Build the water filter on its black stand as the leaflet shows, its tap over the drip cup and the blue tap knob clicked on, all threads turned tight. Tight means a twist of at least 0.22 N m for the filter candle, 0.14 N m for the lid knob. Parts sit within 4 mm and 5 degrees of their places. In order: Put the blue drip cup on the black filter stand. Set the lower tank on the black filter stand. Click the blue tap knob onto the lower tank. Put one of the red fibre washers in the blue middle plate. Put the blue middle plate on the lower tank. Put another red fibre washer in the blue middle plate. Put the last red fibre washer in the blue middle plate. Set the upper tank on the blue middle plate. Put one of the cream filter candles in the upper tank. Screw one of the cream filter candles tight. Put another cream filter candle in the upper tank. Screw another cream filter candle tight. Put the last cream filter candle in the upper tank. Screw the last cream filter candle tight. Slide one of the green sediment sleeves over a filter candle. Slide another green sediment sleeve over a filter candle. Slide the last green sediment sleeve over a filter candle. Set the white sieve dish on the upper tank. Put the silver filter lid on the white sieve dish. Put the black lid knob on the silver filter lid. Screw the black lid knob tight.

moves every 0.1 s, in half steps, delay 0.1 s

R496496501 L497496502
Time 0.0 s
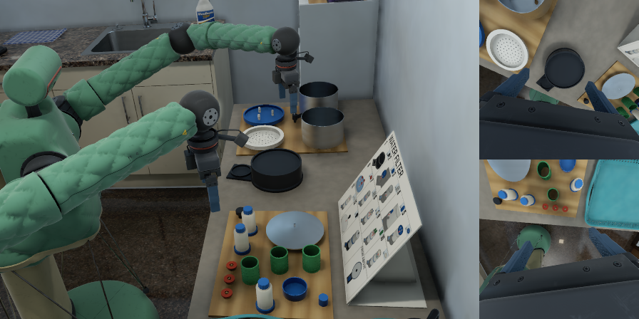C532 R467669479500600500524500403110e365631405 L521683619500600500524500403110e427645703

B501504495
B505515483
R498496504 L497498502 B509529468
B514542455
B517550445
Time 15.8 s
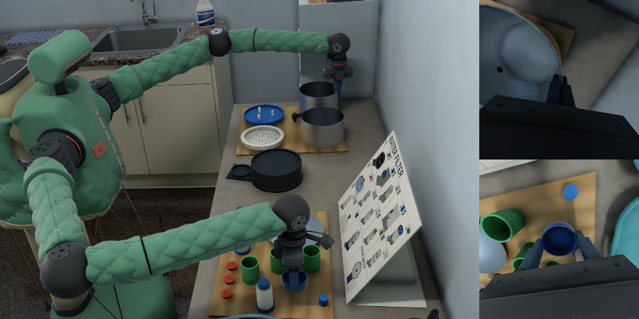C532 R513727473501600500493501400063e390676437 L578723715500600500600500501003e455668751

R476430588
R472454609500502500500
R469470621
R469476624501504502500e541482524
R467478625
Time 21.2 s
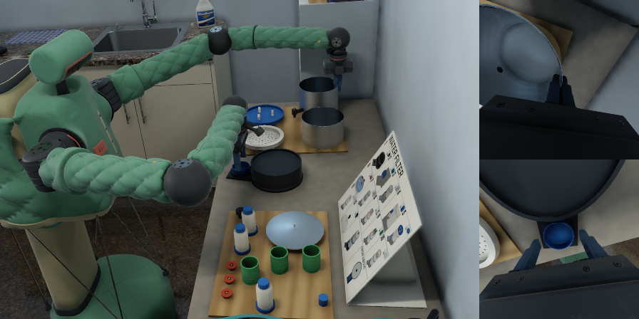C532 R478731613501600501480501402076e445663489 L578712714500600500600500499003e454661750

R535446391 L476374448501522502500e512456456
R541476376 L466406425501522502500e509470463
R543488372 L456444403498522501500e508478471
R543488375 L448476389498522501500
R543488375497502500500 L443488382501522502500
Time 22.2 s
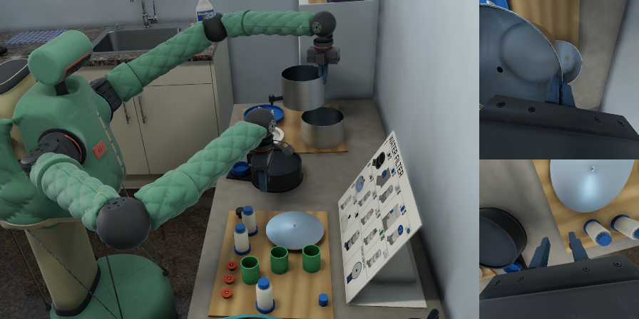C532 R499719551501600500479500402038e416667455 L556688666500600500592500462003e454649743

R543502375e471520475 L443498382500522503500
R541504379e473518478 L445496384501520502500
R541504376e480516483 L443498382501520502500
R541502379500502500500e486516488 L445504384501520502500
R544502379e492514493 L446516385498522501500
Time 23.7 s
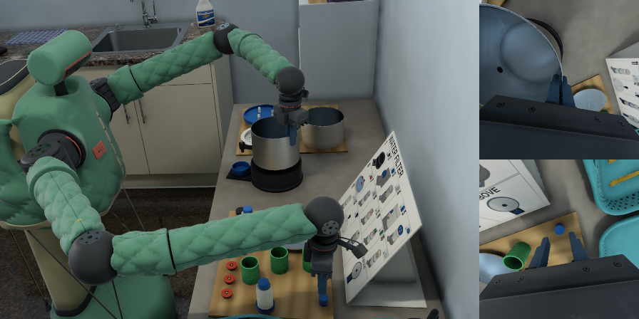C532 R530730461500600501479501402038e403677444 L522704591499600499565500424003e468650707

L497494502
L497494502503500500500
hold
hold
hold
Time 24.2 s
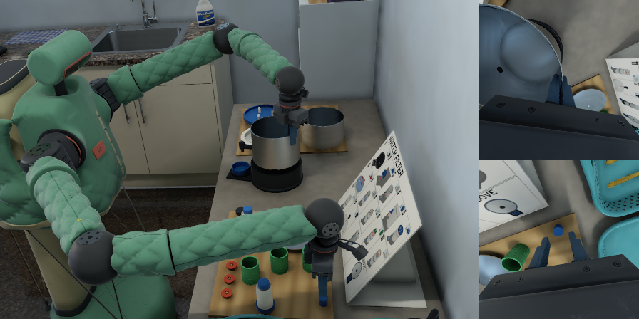C532 R530730460500600501478501402038e403677444 L521704591500600500565500424003e468650707

R498494507
R499494508 L498494504
hold
hold
hold
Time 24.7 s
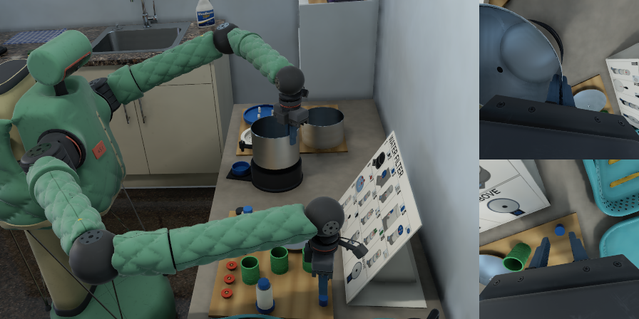C532 R531730461500600501479501402038e404677444 L522704591500600500565500424003e468650707

R496518501 L498506504501498502500
R496538501498502501500 L498516504501494502500
R496544501e517516510 L498520504
R498534501 L498516504
R496528501 L497512502
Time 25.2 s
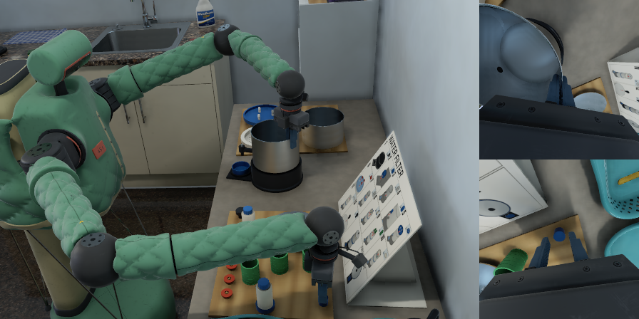C532 R530738461500600500478500403038e404679444 L522708591499600500567501426003e469651707

R497524502 L497510502
hold
R498500501 L497498502
R498496501499500498474
hold
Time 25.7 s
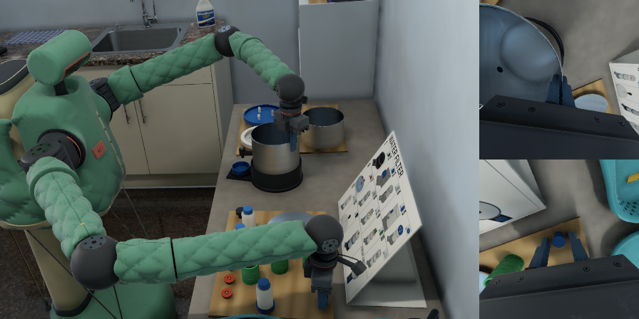C532 R530742461500600500478500403038e404681444 L522710591500600500567500426003e469653707

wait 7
R498496501
hold
hold
R498466501 L498496501
R495434504 L498494501500498500500
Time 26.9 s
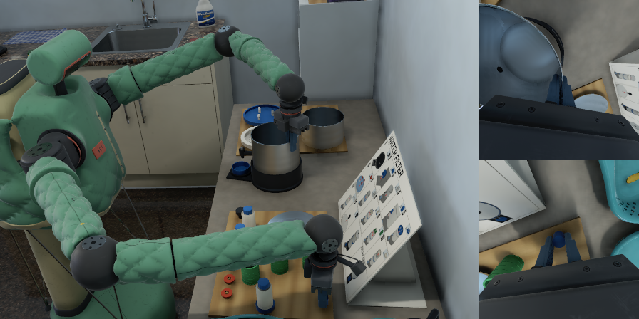C532 R530742461500600500478500403023e403680444 L522710591499600500567500426003e469653707

R484404522 L498496501
R473392543e502466506 L498498504
R458398567e497466502
R445416589e492476499
R439440599e494484499
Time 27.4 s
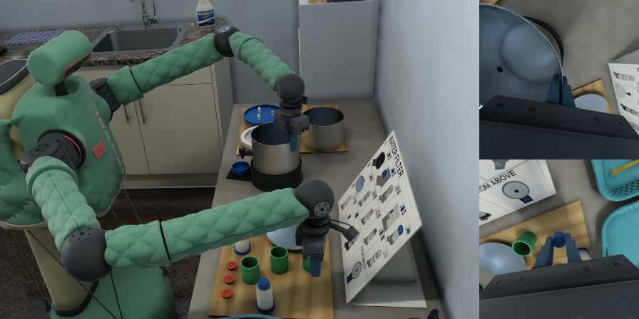C532 R525719469501600499478499403023e400673443 L522710591500600500568500427003e469653707

R437452606
R432462612
R432474612
R431482615e510492507
R431488618e514492509
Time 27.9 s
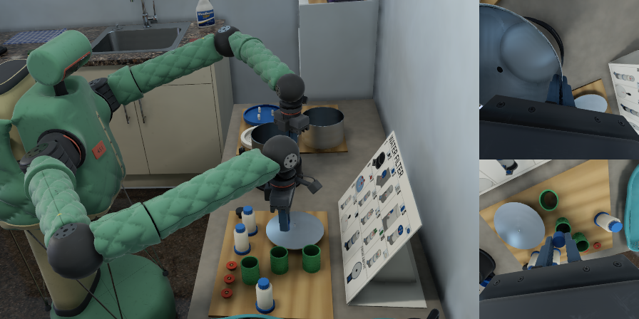C532 R508708497501600499478499403023e395669441 L522710591500600500568500427003e469653707

R429490619e520492513
R431492618e524492515
R429492619e530490520
R431490620e534486522
R435490620e543482530
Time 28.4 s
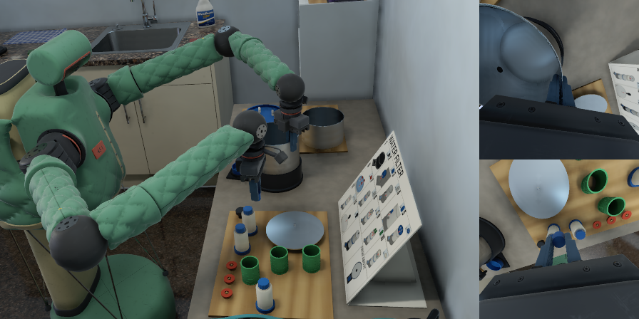C532 R490705528501600499478499403023e398665443 L522710591500600500568500427003e469653707

R440490623
R448492627
R459490629e574478557
R472490632e582472571
R485488632e584470582
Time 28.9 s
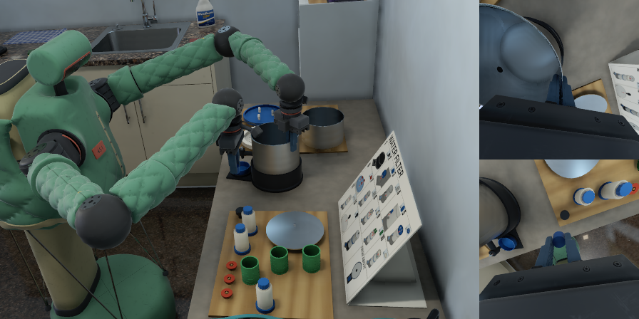C532 R475703564501600499478499403023e416656458 L522710591500600500568500427003e469653707

R496488631e586476590
R506486631e588480599
R513488633e585482606
R515492629e578486606
R515512609e566502593
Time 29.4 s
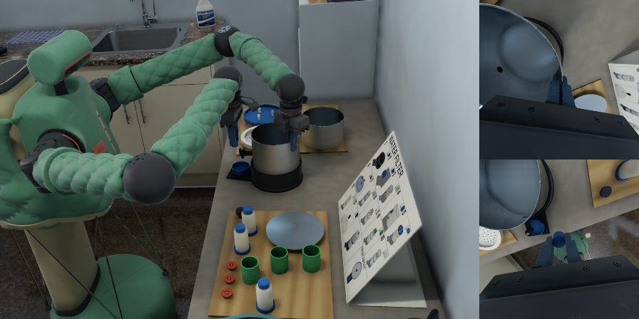C532 R476701600500600499478499403023e437648484 L522710591500600500568500427003e469653707

R514532588e555516576
R510538553e538524547
R503528520e519522518
R500512503
hold
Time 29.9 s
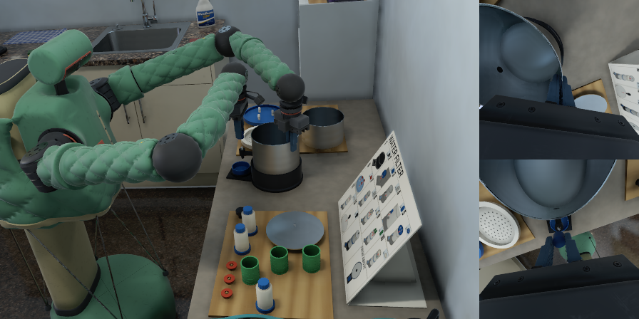C532 R479708615500600499478499403023e445650495 L522710591500600500568500427003e469652707

hold
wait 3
R497498500
R497500500
hold
hold
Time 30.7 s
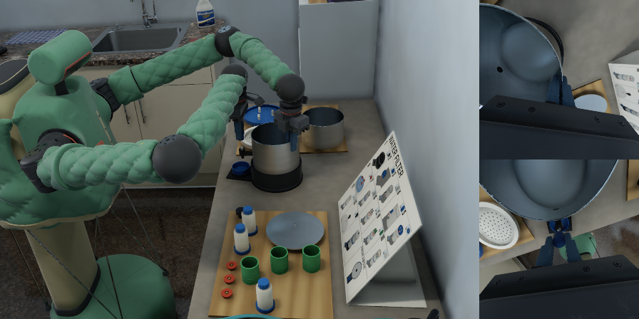C532 R479708615500600499478500403023e445650495 L522710591500600500568500427003e469653707

hold
R498518501 L497504502
R500536500 L497508502
R499536498 L498510501
R498524501
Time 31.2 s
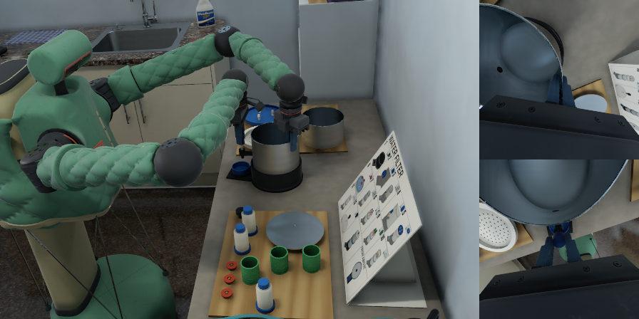C532 R479714615500600499478499403023e446654494 L522710591500600500568500427003e469653707

R498516501
R498516501
R498516501
R498514501
R498512501
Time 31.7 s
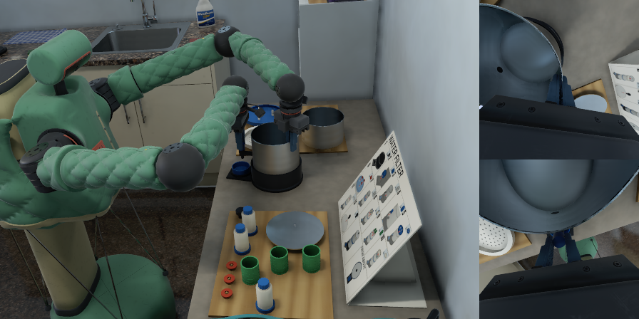C532 R479718615501600499478500403023e446656494 L522710591500600500568500427003e469653707

hold
hold
R498516501
R498520501e505512504
R498520501
hold
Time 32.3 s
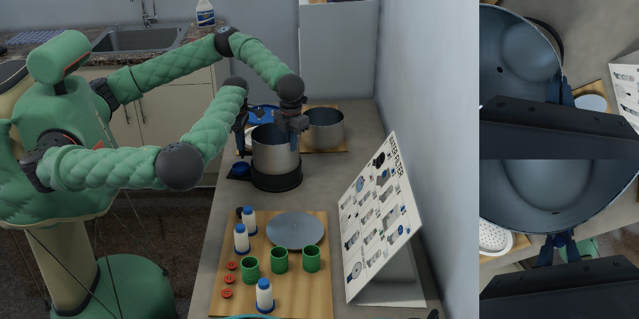C532 R479718615501600500478500403023e447656494 L522710591500600500568500427003e469653707

hold
R497506500
R497494500
R497492500
hold
hold
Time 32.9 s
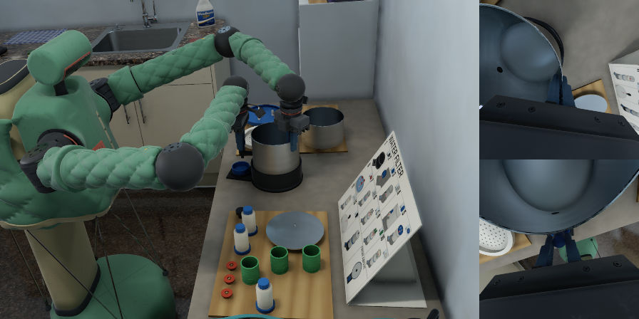C532 R479718615500600500478500403023e446656494 L522710591499600500568501427003e469653706

L497510502
hold
L497504502
R497494502498500501513 L497502502499500498512
hold
L498500501
R497496500
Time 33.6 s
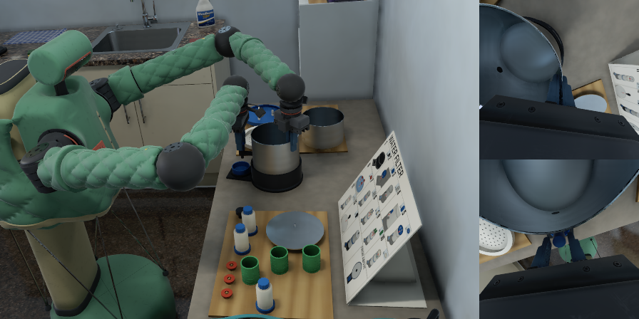C532 R479718615500600499478499403036e446655494 L522710591500600500568500427003e469653707

R497494500 L498494501
R498470501 L497470500
R493444498500500500506 L497442502
R473428481500506500500e480472480 L494412512500502500500e491468494
R447430457500512500500e463470458 L492400529500504500500
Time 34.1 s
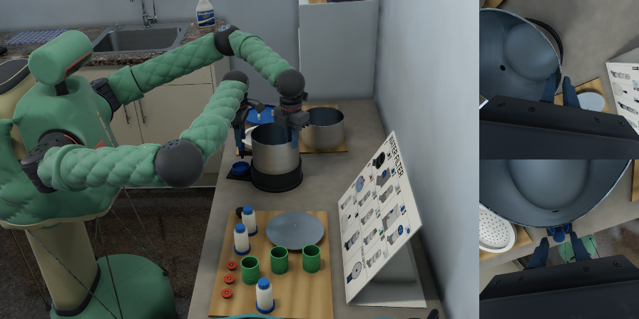C532 R478710614500600499477499403042e443650492 L522702592500600500568500427015e467648707

R431450432500518500500e448482431 L484422565500510500500
R427476410500524500500e438502412 L476464601500518500540
R449492393500526500500e429518400 L476490621500522500540
R472498381500524500500e422526401 L474498625500522500540
R487504374498524501500e419534403 L474502625500522500540
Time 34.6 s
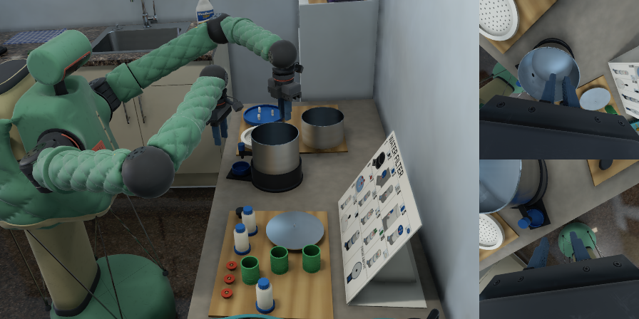C532 R463701592501600500459500409042e424649468 L517689614500600499557499418027e459645730

R497506374500524503500e420540410 L473504623501520502540
R502508373500524503500e417540417 L472514622501520502538
R502508373498524501500e416538426 L473526616500522500500
R503508375499522498500e416542433 L474540615500522500500
R506510375499522498500e417542440 L476548614501520502500
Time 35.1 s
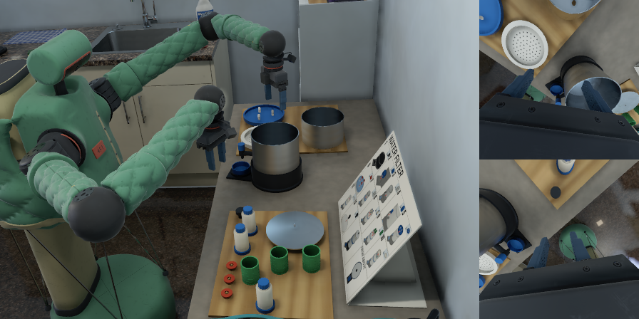C532 R463703557500600500440500420042e399658446 L510694646501600499540499408094e446653759

R509514376498524501500e424542450 L475552612501520502500
R510516377498524501500e425540454 L476552611500522500500
R515520381500524500500e432536464 L477550608500520500500
R518526381499524498500 L475552609500520500500
R520528384497522500500 L477550608500520500500
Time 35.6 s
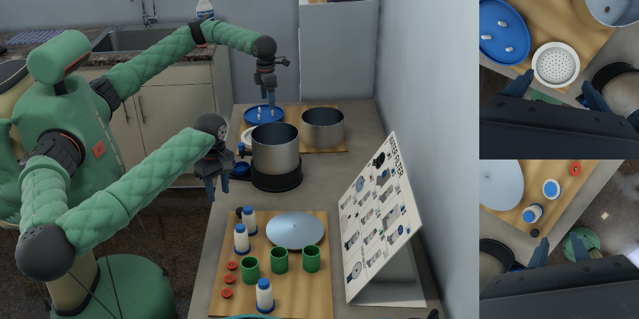C532 R465708526499600501425500434042e380667434 L505707674500600499523499403094e432663777

R520536387498522501500 L477552608500520500500e435542560
R519550403500522500500 L477552608500520500500e434534552
R518560424499522498500 L475550607501520502500
R512552453497516500500 L477548603500520500500
R506534478497508500500 L479544591500518500500
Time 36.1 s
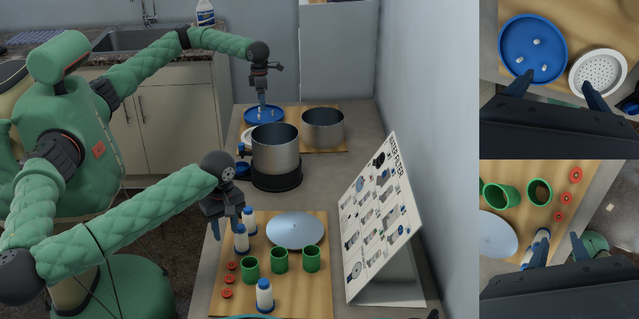C532 R471722497499600500412500452042e366678428 L498723705500600499502499400094e408676798

R501514494 L486528564502512499500
L491514534502506499500
L495504514
hold
hold
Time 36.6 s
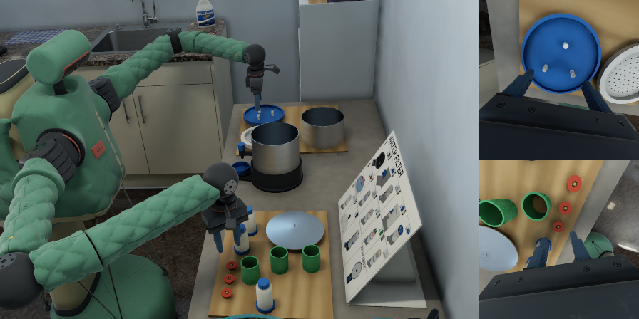C532 R472725496499600500411499454042e365678428 L496729718501600499494499400094e401680802

R498496501
hold
hold
L499496498
L499496496
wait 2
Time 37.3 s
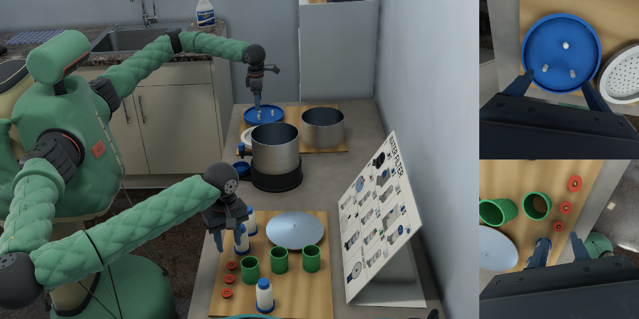C532 R472725496499600499411499454042e365678428 L496729717500600499494499400094e401680802

hold
R498522501 L498518501
R498550501502500499500 L498538501501500502500
R498564501e507508502 L498542501e514506495
R500564500 L500536500e511500494
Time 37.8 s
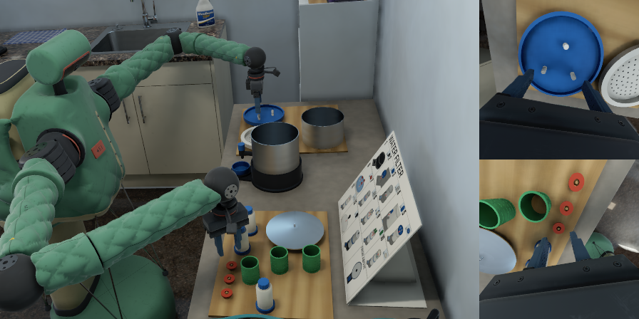C532 R472730496499600500411499454042e365680428 L496733717500600500494500400094e401681801

R498548501 L498530501e511504494
R496534501 L497528500
R498514501 L497514500
hold
hold
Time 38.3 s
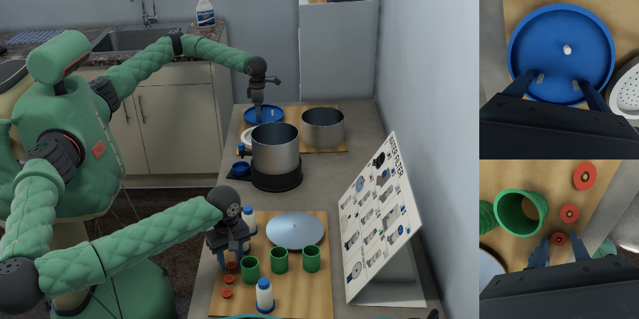C532 R472743496500600500411500454042e365682428 L496741717500600500494500400094e402682801

R497496500500500500483 L498496501500500500470
hold
hold
hold
hold
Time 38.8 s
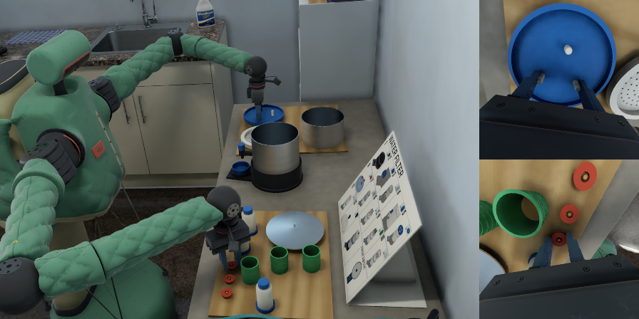C532 R472743496500600500411500454028e365682428 L496741717500600500494500400074e402682801

R498498501502500499495
hold
hold
L499470498
L500438493
L500416467500502500500
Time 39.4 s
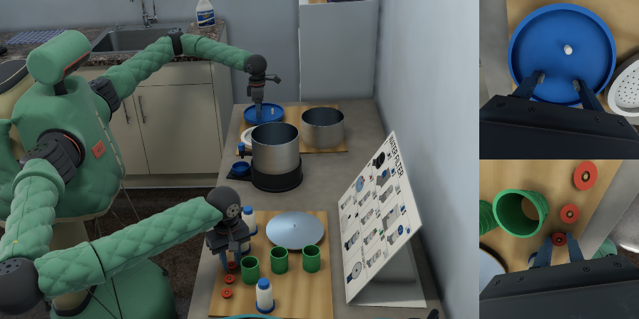C532 R472743496500600501411500454028e365682428 L496735716500600500494500400074e402681801

L501406439500506500500
L506410412500508500500e567460459
L508422398500508500500e577456449
L507430394500508500500e579458442
L505432394499506498500e577462439
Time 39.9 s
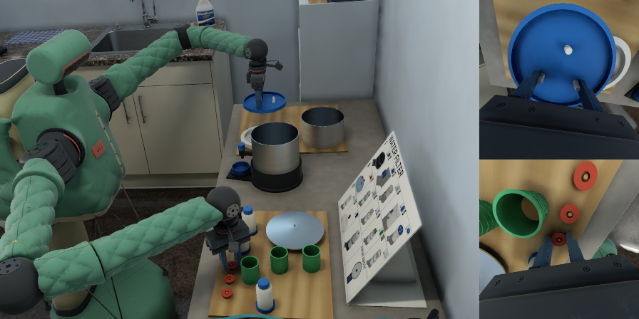C532 R472743496500600501411500454028e365681428 L498714694499600500488500401074e418670791

L506430392499506498500e576460435
L506430392500508500500e577456426
L506430392500508500500e575454420
L506430392499508498500e570456420
L506442392499508498500e567462416
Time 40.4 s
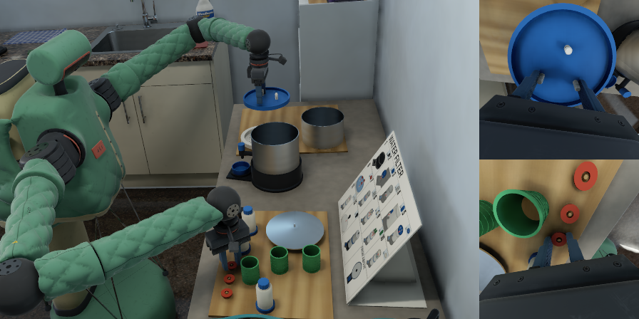C532 R472743496500600501411500454028e365682428 L500697667500600500482500402074e433660776

L507454387499508498500e568466408
L508468378499508498500e571472398
L507484377500508500500e567480399
L507498377500508500500e566490395
L508506381499508498500e559494395
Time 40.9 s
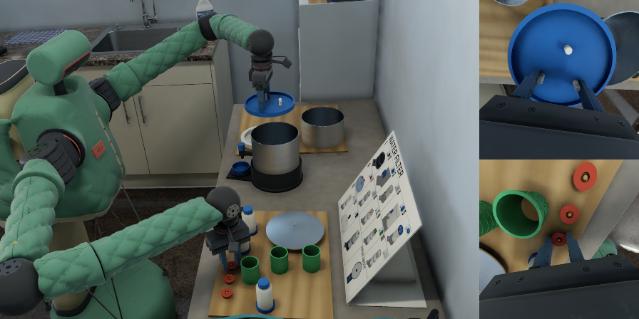C532 R472743496500600501411500454028e365681428 L502689631500600501474500404074e453650746

L507516390499508498500e552500400
L505524401499506498500e547508407
L504520432e533512435
L503512460497502500500e522510456
L499502486
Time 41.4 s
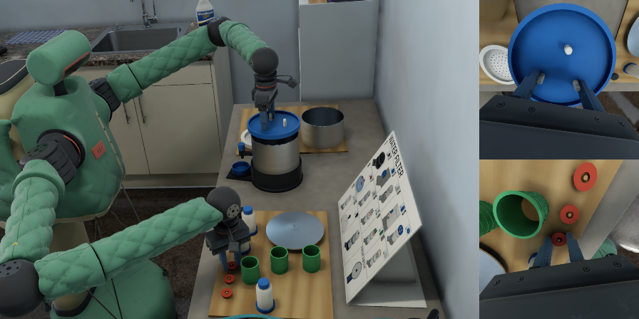C532 R472743496500600501411500454028e365681428 L504695608500600500470500405074e462649728

hold
hold
hold
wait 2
L498496504
hold
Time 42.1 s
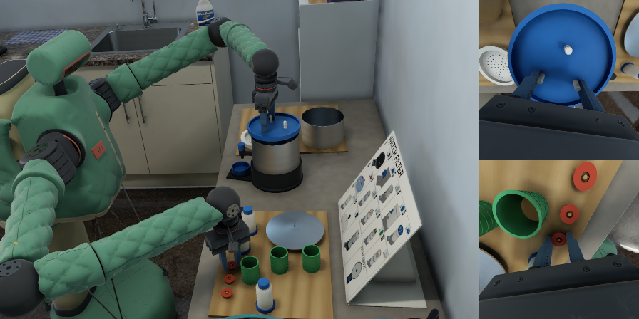C532 R472743496500600501411500454028e365681428 L504695607500600499469499405074e462650727

L498496504
hold
hold
hold
L498508504502500499500
L498520504
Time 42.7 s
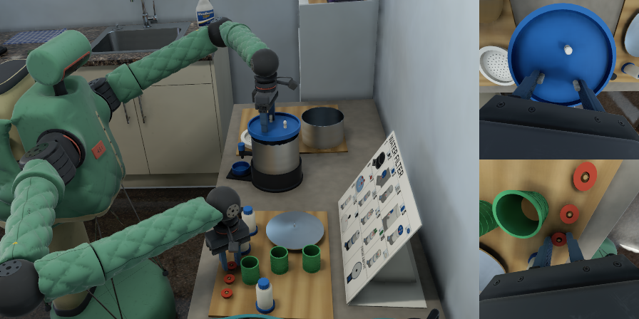C532 R472743496500600501411500454028e365681428 L504696608500600500469500405074e462650727

L498522501
L498516501
L497508502
hold
hold
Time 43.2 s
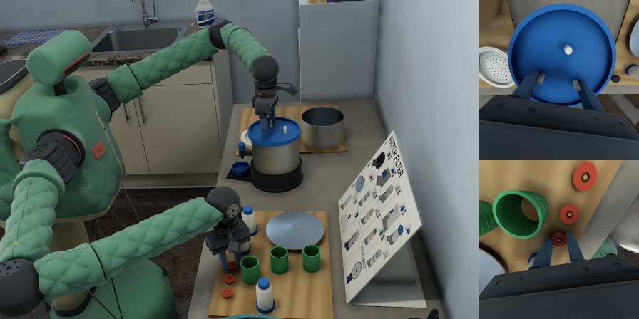C532 R472743496500600501411500454028e365681428 L504700608500600500469500405074e463652727

hold
L498496501
hold
hold
hold
L498498504500500500513
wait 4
